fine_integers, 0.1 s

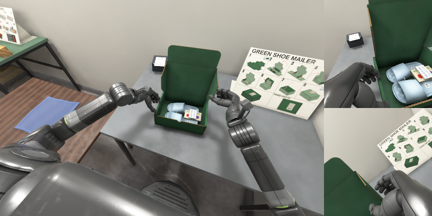R 536 -55 200, 55 79 -26, 82 -57 0, 35, tips 15 22 124, 21 71 125, 4 72 126, -13 72 121, -28 74 109. L 454 206 103, 6 -49 -87, -98 -18 3, 57, tips 19 -10 124, 23 -82 125, 4 -83 126, -12 -83 122, -27 -85 109. Base. Head 20 51. Camera 69 27 625, 58 22 -79, 35 -94 -1
53572,-5465,20047,-18863,-9857,-14477,3453,1539,2218,12417,2061,7137,12525,380,7205,12568,-1273,7202,12147,-2759,7408,10935,45436,20596,10287,21067,-17439,5279,5673,1853,-1042,12413,2289,-8170,12541,396,-8260,12562,-1228,-8318,12171,-2743,-8484,10941,0,0,0,3577,8884

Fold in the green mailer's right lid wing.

53693,-5471,19994,-18886,-9847,-14452,3503,1521,2207,12447,2057,7130,12527,377,7264,12567,-1268,7130,12172,-2752,7426,10935,45173,20565,8666,21194,-17364,5020,5620,1376,-1148,12416,2076,-8261,12556,399,-8262,12558,-1225,-8333,12173,-2743,-8480,10942,6,-5,-2,3602,8863
